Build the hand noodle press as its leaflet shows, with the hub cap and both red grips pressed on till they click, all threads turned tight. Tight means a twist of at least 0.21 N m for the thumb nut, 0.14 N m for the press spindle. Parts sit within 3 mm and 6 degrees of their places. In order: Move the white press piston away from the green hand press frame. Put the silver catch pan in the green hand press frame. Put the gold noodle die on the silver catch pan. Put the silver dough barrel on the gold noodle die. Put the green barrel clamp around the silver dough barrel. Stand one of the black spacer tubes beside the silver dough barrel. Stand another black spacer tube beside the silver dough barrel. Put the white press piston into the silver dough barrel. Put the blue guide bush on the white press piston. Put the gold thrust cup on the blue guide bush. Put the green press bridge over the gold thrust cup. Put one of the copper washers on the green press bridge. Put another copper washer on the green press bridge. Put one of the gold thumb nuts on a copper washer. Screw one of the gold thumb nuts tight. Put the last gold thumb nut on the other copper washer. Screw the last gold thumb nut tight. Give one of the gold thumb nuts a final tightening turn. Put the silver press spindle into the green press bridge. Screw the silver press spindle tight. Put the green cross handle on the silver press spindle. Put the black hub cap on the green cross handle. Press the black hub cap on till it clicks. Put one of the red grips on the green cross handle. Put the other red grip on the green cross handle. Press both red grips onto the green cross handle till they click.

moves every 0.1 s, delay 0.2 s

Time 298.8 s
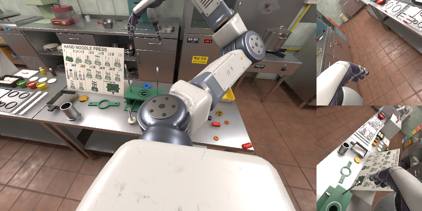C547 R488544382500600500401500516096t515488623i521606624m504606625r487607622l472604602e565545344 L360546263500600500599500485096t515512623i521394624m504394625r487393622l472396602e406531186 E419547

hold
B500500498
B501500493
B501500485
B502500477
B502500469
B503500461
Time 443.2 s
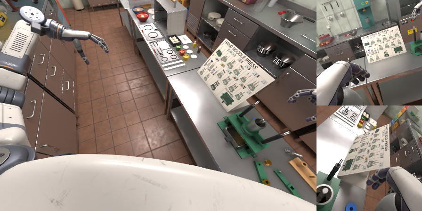C558 R645611311500600500485500599073t515503624i524591625m506591625r490540566l478539560e639549209 L428593374539590479415526454090t515506624i520401625m504401625r488401621l472401605e383577298 E509558

R515551519500498500500
R515551519500498499500
R515551519500497499500
R515551519
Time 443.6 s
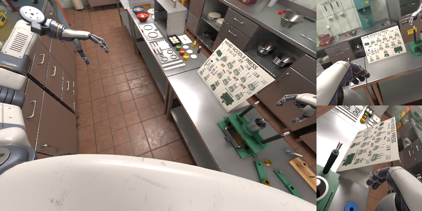C558 R650627317499600500482500598073t515503624i524591625m506591625r490540566l478539560e641553218 L428593374539590479415526454090t515506624i520401625m504401625r488401621l472401605e383577298 E509558

R515551519501497500500
R514550518
R513547516500498499500
R511543514500498499500e489529533
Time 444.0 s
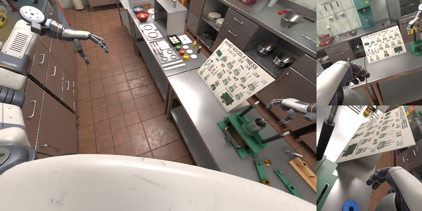C558 R656646324499600500478500598073t515503624i524591625m506591625r490540566l478539560e641563231 L428593374539590479415526454090t515506624i520401625m504401625r488401621l472401605e383577298 E509558

R507532508
R503521504
R501510501
hold
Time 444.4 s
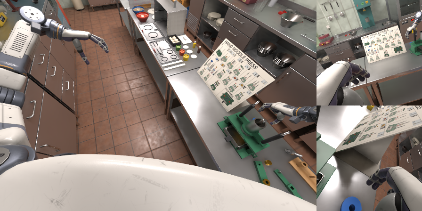C558 R660663329499600500475500597073t515503624i524591625m506591625r490540566l478539560e636575244 L428593374539590479415526454090t515506624i520401625m504401625r488401621l472401605e383577298 E509558

hold
hold
R500505500
R500511500
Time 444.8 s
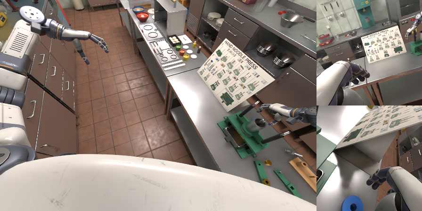C558 R660665329500600500476500597073t515503624i524591625m506591625r490540566l478539560e636576245 L428593374539590479415526454090t515506624i520401625m504401625r488401621l472401605e383577298 E509558

R499520500
R500526500
R500529500
R500528500
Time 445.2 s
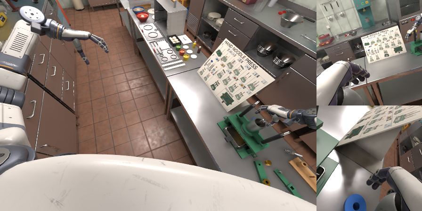C558 R660671330500600500476500597073t515503624i524591625m506591625r490540566l478539560e634580247 L428593374539590479415526454090t515506624i520401625m504401625r488401621l472401605e383577298 E509558

R500522500
R500516500
R500509500
hold
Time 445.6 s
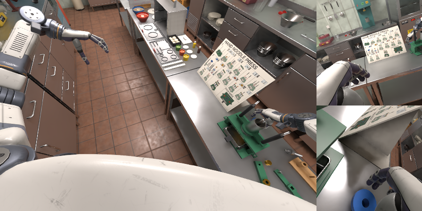C558 R660680329500600500476500597073t515503624i524591625m506591625r490540566l478539560e630587251 L428593374539590479415526454090t515506624i520401625m504401625r488401621l472401605e383577298 E509558

hold
hold
Rt500512500i500487500m500488500
hold
Rt500512500i500487500m500488500
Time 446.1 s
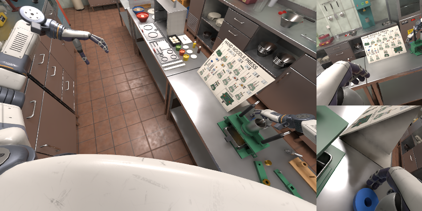C558 R660681329500600500476500597073t515503624i524591625m506590625r490540566l478539560e629588252 L428593374539590479415526454090t515506624i520401625m504401625r488401621l472401605e383577298 E509558

Rt500510500i500488500m500488500
Rt501500500i499500500m500499500
Rt501506500i499500500m500498499r500500499l500500499
Rt501513498i499498499m500497498r500500497l501500497
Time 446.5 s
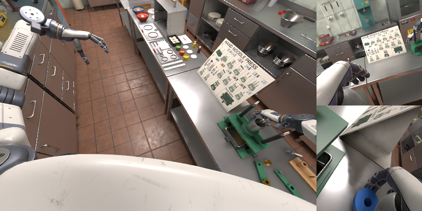C558 R660681329500600500476500597049t515513625i524575626m507577626r490540566l478539560e629588252 L428593374539590479415526454090t515506624i520401625m504401625r488401621l472401605e383577298 E509558

Rt500515498i500495499m500494498
Rt500515498i500491499m500491498r500500497l501501497
Rr500500497l501500498
R500496500i499491499l500500498
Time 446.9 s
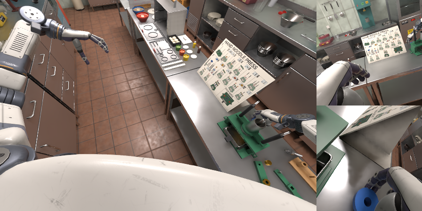C558 R660681329500600500476500597048t515515624i524578625m506579625r490540563l479539557e629588252 L428593374539590479415526454090t515506624i520401625m504401625r488401621l472401605e383577298 E509558

R500490500r500500497l500500498
R500477500500501500500
R497463498t501515498r500501497l500501498
R495449497500502500500
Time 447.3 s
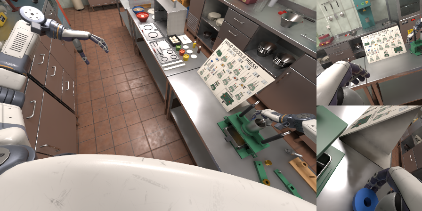C558 R660679329500600500476500597047t515515624i524576625m507578625r490540560l479540554e631585250 L428593374539590479415526454090t515506624i520401625m504401625r488401621l472401605e383577298 E509558

R492443495500502500500
R491439495500503500500r500501498l500501498
R491438495500503500500
R491438495500503500500
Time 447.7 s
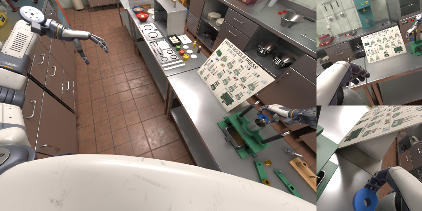C558 R658660328501600500478500598047t515515624i524576625m507578625r490541558l478541553e639570239 L428593374539590479415526454090t515506624i520401625m504401625r488401621l472401605e383577298 E509558

R491438495500503501500r499502499
R490438494500503501500
R489438494500503501500
R485442491500505500500
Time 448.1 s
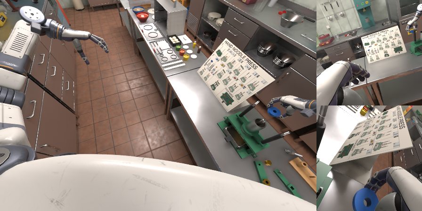C558 R654637326501600500482500598047t515515624i524576625m507578625r490542556l478542551e641559228 L428593374539590479415526454090t515506624i520401625m504401625r488401621l472401605e383577298 E509558

R479447487500507500500
R473458484499509500500
R470474483500509501500
R467491481500511501500
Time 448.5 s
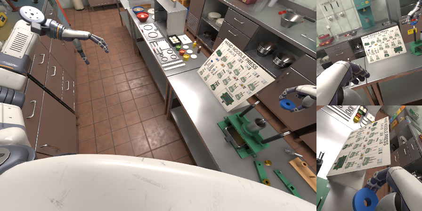C558 R648615322501600501489500599047t515515624i524576625m507578625r490543556l478542551e641552217 L428593374539590479415526454090t515506624i520401625m504401625r488401621l472401605e383577298 E509558

R462503477500513501500e496493476
R458513475499513501500e497496479
R459522476500513501500
R469525482500510500500
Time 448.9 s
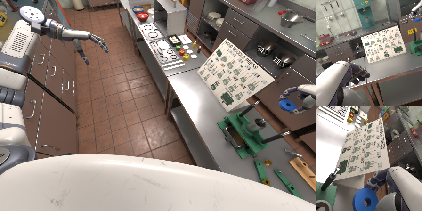C558 R635612314501600500505500600047t515515624i524576625m507578625r490543556l478542551e639549208 L428592374539590479415526454090t515506624i520401625m504401625r488401621l472401605e383576298 E509558

R482525489500506500500
R494517497
R499509500
hold
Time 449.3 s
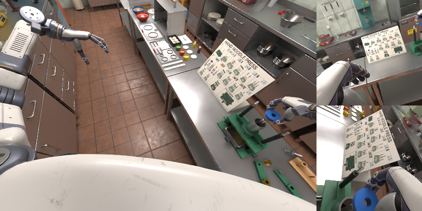C558 R625621309501600500516500599047t515515624i524576625m507578625r490543556l478542551e639549207 L428593374539590479415526454090t515506624i520401625m504401625r488401621l472401605e383577298 E509558

hold
hold
R500501500
R501504501500500501500
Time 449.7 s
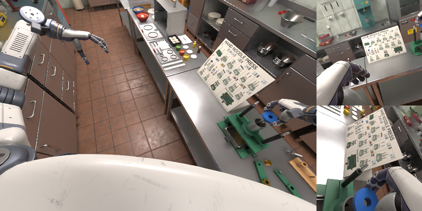C558 R624622308500600500516500599047t515515624i524576625m507578625r490543556l478542551e639549207 L428593374539590479415526454090t515506624i520401625m504401625r488401621l472401605e383577298 E509558

R501506501
R501506501499500502500
R501506500
R501506500
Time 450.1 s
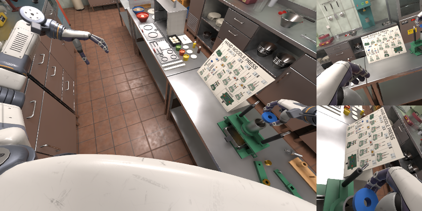C558 R625623309500600500516500599047t515515624i524576625m507578625r490543556l478542551e639549208 L428593374539590479415526454090t515506624i520401625m504401625r488401621l472401605e383577298 E509558

R500507500
R500507500
R500507500
R500506500
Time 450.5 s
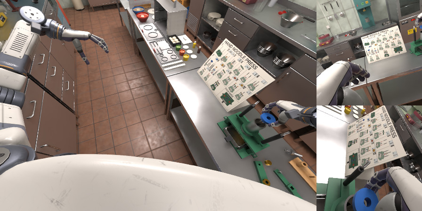C558 R625626309498600499516501599047t515515624i524576625m507578625r490543556l478542551e639550209 L428593374539590479415526454090t515506624i520401625m504401625r488401621l472401605e383577298 E509558

R500506500
R500506500
R500506500
R500506500
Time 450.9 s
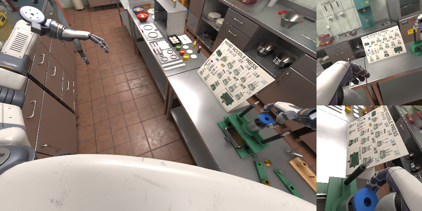C558 R625629309498600499516501599047t515515624i524576625m507578625r490543556l478542551e640550210 L428593374539590479415526454090t515506624i520401625m504401625r488401621l472401605e383577298 E509558

R500506500
R500506500
R500506500
R500506500
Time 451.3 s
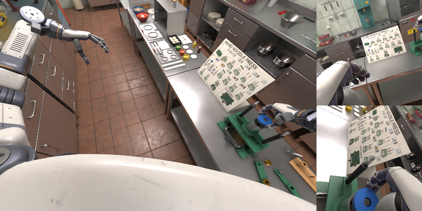C558 R625631309498600499516501599047t515515624i524576625m507578625r490543556l478542551e640550210 L428593374539590479415526454090t515506624i520401625m504401625r488401621l472401605e383577298 E509558

R500506500
R500506500
R500506500
R500506500
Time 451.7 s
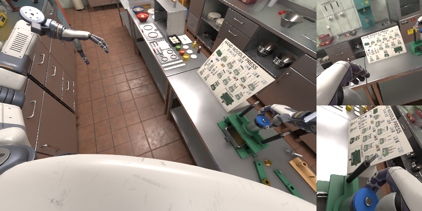C558 R625633309498600499516501599047t515515624i524576625m507578625r490543556l478542551e640551211 L428593374539590479415526454090t515506624i520401625m504401625r488401621l472401605e383577298 E509558

R500505500
R500505500
R500505500
hold
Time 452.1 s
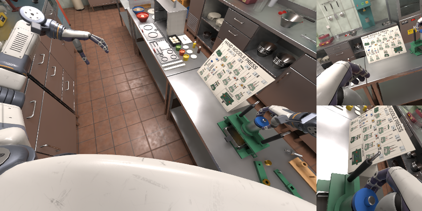C558 R625635309498600499516501599047t515515624i524576625m507578625r490543556l478542551e640552212 L428593374539590479415526454090t515506624i520401625m504401625r488401621l472401605e383577298 E509558

hold
R500501499
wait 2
R500500500
hold
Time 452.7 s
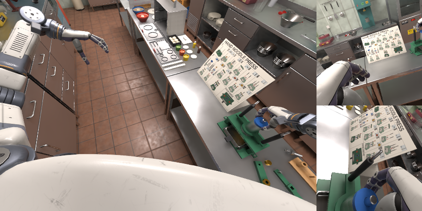C558 R625636309499600499516501599047t515515624i524576625m507578625r490543556l478542551e640552213 L428593374539590479415526454090t515506624i520401625m504401625r488401621l472401605e383577298 E509558

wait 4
Rt500511499i499494499m500495499
Rt500503500i500498500m500498500
Rt500499500i500501500m500501500
Rt500497500i500504500m500504500
Rt500495500i500507500m500506500
Rt500491500i500511500m500510500r500499502l500499501
Rt500494500i500507500m500506500r500498506l501498505
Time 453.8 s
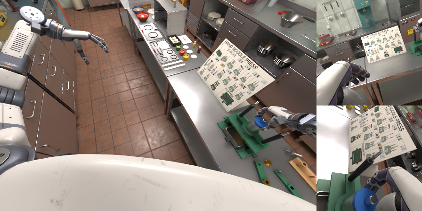C558 R625636309499600499516501599053t515512625i524579625m507580625r490543556l478542551e640552213 L428593374539590479415526454090t515506624i520401625m504401625r488401621l472401605e383577298 E509558

Rt500498500r500498505l500499504
R500498500r501498504l500500504
R500493500r501498503l501499504
R500483500m500499500r500500505l501499504
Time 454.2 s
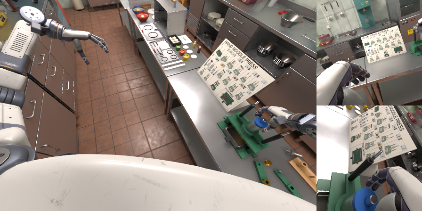C558 R625636309499600499516501599067t515506625i524587625m507588626r490541560l478540555e640552213 L428593374539590479415526454090t515506624i520401625m504401625r488401621l472401605e383577298 E509558

R501468498500501500500t501505500i499497500m500497500r500501503l501499502
R502455496500502500500t500499500i499500500m499500500r500501502l500500501
R504445493500504500500t500504500i500497500m500497500
R507443489500507500500t500499500i501500500m500499500
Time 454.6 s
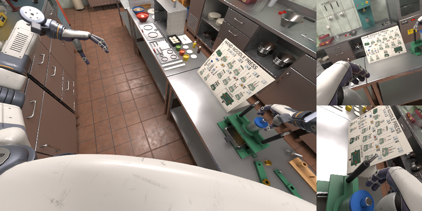C558 R625631308499600499516501599065t515507625i524587625m507587626r490540565l479539559e640550210 L428593374539590479415526454090t515506624i520401625m504401625r488401621l472401605e382577298 E509558

R512448481500511500500t500505500i500497500m500497500
R517458474500515500500i500496500m500496500
R520471470500517500500e486491467
R520482469500518500500t500503500e486494469
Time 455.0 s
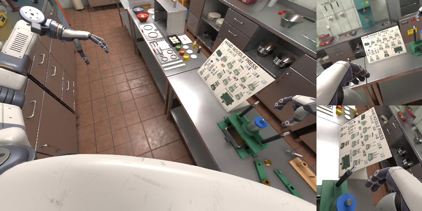C558 R628608303499600500527500596059t515510625i524584625m506584626r490540566l479539559e636544197 L428593374539590479415526454090t515506624i520401625m504401625r488401621l472401605e383577298 E509558

R519491471500517500500t500503500i500497500m500497500
R518497473499516500500t500503500
R517502473499515500500t500504500i500495500m500496500
R517505473499515499500i500498499m500497499
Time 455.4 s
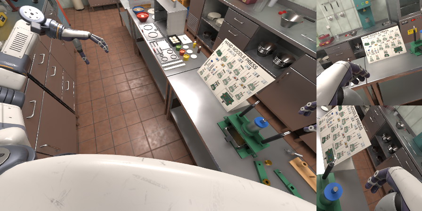C558 R635601293499600501546500589052t515514625i524581625m506581626r490540566l479539559e632543189 L428592374539590479415526454090t515506624i520401625m504401625r488401621l472401605e383577298 E509558

R518511471500517499500t500508499i499495500m500495499r500500498l500500498
R519521469500518499500t500504500i500495500m500495500r500500501l501500500
R519535471500517500500t500503500l500500501
R517548475500514500500t500502500i500499500m500499500r500500501l500500501e498505496
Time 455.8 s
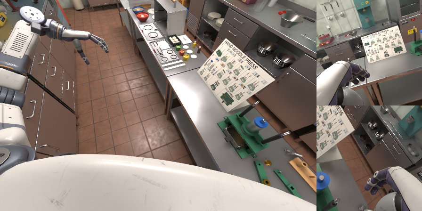C558 R642604281500600500565500576040t515520624i523575625m506575625r491540565l478539558e626539180 L428593374539590479415526454090t515506624i520401625m504401625r488401621l472401605e383577298 E509558

R512557483500510500500t500508498i500497499m500497499r499500498l500500499e505511504
R507561490500506500500t500501500i500499500m500499500r499500500l501500500e511514513
R504562494499504499500t500498500e515515519
R503563495499503499500r500500501l500500501e516518522
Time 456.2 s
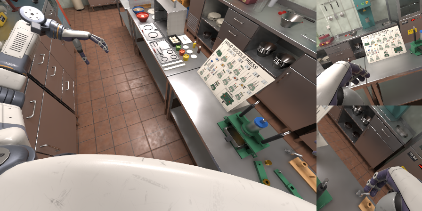C558 R648622273499600501577500564031t515525624i524571625m506571625r490540565l479539559e627542180 L428592374539590479415526454090t515506624i520401625m504401625r488401621l472401605e383576298 E509558

R502563495500503499500
R502560496
R502558495500502500500
R503552496500502500500e516509540
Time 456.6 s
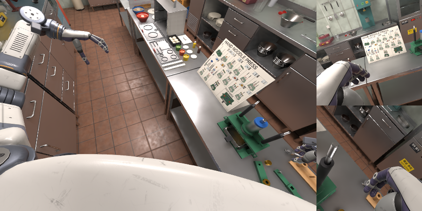C558 R649646271500600500580500560035t515522624i524571625m506572625r490540566l478539560e633549190 L428593374539590479415526454090t515506624i520401625m504401625r488401621l472401605e383577298 E509558

R502538498e514505537
R500525499e510503528
R499511500e504502514
R499504499e502501505
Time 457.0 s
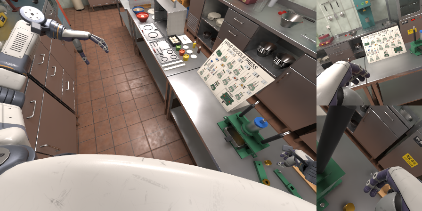C558 R650664269500600500581500559035t515522624i524571625m506572625r490540566l478539560e638552203 L428593374539590479415526454090t515506624i520401625m504401625r488401621l472401605e382577298 E509558

Re501500501
hold
hold
R500501500
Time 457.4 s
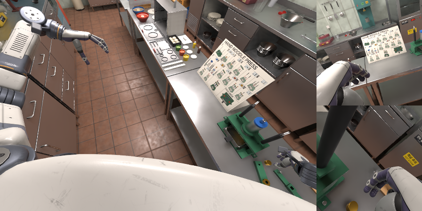C558 R650666269500600500581500559035t515522624i524571625m506572625r490540566l478539560e638552205 L428593374539590479415526454090t515506624i520401625m504401625r488401621l472401605e383577298 E509558

R501505500
R501510500
R501519501
R500526501
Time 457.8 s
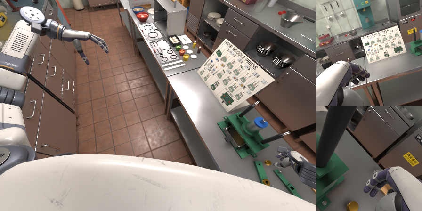C558 R650668269500600500581500559035t515522624i524571625m506572625r490540566l478539560e639553206 L428593374539590479415526454090t515506624i520401625m504401625r488401621l472401605e383577298 E509558

R501530501
R501528501
R500522500e501513521
R499516500e499511512
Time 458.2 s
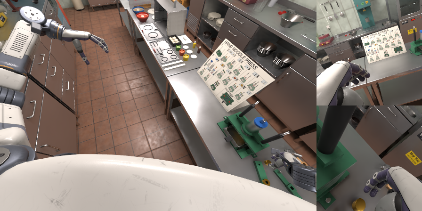C558 R650678270500600500581500559035t515522624i524571625m506572625r490540566l478539560e641557217 L428593374539590479415526454090t515506624i520401625m504401625r488401621l472401605e383577298 E509558

hold
R500503499
hold
hold
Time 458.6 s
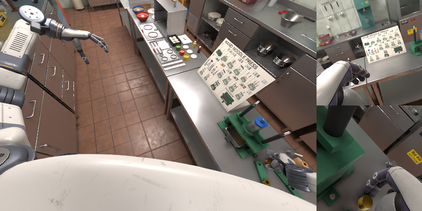C558 R650681270500600500581500559035t515522624i524571625m506572625r490540566l478539560e641560220 L428592374539590479415526454090t515506624i520401625m504401625r488401621l472401605e383576298 E509558

hold
Rt500504500i500495500m500495500
hold
Rt500504500i500495500m500495500
Rt500504500i500495500m500495500
Ri500495500m500495500
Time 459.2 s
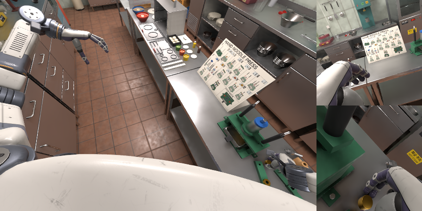C558 R650681269500600500581500559027t515525624i524567625m506567625r490540566l478539560e641560220 L428592374539590479415526454090t515506624i520401625m504401625r488401621l472401605e383576298 E509558

Rt500503500i500495500m500495500
Rt500499500i499500500m500495500
Rt500504499i500498499m500499499
Rt501510498i499496499m500497498r500500498l501500498
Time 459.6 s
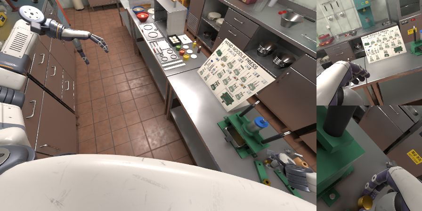C558 R650681270500600500581500559021t515527624i524563626m506562626r490540566l478539560e641560220 L428592374539590479415526454090t515506624i520401625m504401625r488401621l472401605e383576298 E509558

Rt501512497r500500497
Rt501510498i499495499l501500497
Rt500510498i499494498m500495498r500500497
R500496500i499493498r500500497l501500497
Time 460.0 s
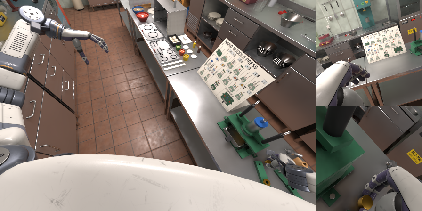C558 R650681269500600500581500559019t516528624i524563626m506562625r490540564l479539558e641560220 L428592374539590479415526454090t515506624i520401625m504401625r488401621l472401605e383576298 E509558

R500490501
R500477502r500500497l500500498
R499462503500499500500i499495499l500500498
R497449504500498500500e494473460
